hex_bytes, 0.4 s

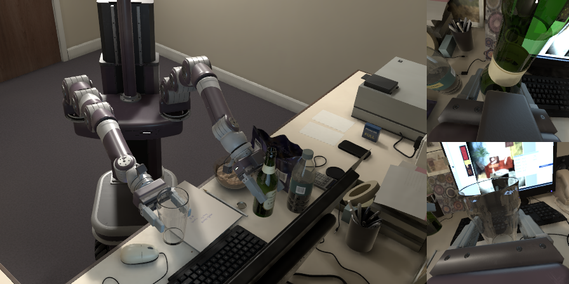R -68 860 852, 67 15 -73, -74 0 -68, 80. L 199 845 951, 59 53 -61, -73 1 -69, 65. Camera 992, 3 58 81, 100 -4 0

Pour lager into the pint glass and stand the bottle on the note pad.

8157E27E381A7D57ED4148138217F67F583385A6B0
